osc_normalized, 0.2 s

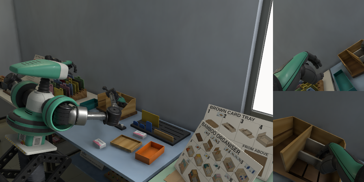R 699 -15 826, 11 28 -95, 99 -8 9, 9, tips 15 34 125, 24 58 126, 6 58 126, -10 43 56, -22 42 51. L 496 269 1097, 49 0 -87, -87 0 -49, 19, tips 15 -30 125, 23 -63 126, 7 -64 125, -10 -41 65, -22 -39 60. Base. Camera -561 -1324 1605, 71 62 -33, 67 -75 1

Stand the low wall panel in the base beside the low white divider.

[0.000, 0.000, 0.000, 0.000, 0.000, 0.000, 0.62, 0.000, -0.015, 0.000, 0.000, 0.017, 0.000, 0.000, 0.017, 0.000, 0.002, -0.008, 0.036, 0.004, -0.013, 0.031, 0.000, 0.000, 0.000, 0.000, 0.000, 0.000, 0.61, 0.000, 0.000, 0.000, 0.000, 0.000, 0.000, 0.000, 0.000, 0.000, 0.000, 0.000, 0.000, 0.000, 0.000, 0.000, 0.000, 0.000, 0.000]
